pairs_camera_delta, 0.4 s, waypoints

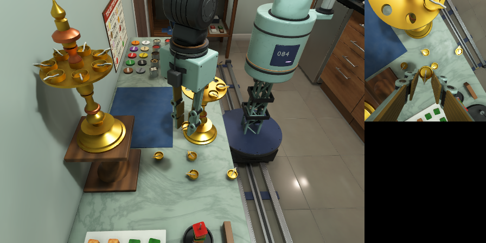R 10 7 689, -2 73 68, 77 45 -45, 34. Camera 726, 1 -71 -70

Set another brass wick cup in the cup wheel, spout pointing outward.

position x=+26 y=-93 z=+17 rotation rx=+1.3 ry=-7.0 rz=-7.5 grip=-34
